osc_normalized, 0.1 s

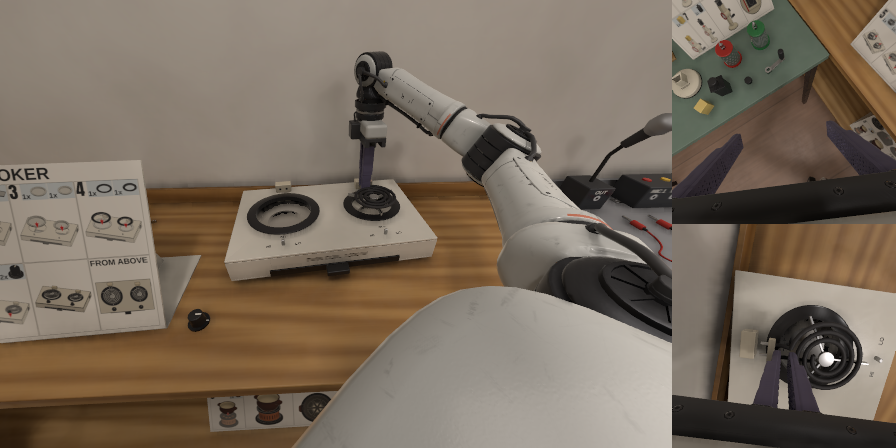R 468 -557 117, 0 0 -100, -77 63 0, 11. L 407 424 315, 34 17 -93, 35 -94 -4, 128. Base. Head -48 37. Camera 128 -65 430, 53 -59 -61, -74 -67 0

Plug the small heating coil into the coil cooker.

[0.003, -0.001, -0.017, -0.006, -0.006, 0.007, 0.73, 0.000, 0.000, 0.000, 0.000, 0.000, 0.000, -1.00, 0.000, 0.000, 0.000, 0.000, 0.000]
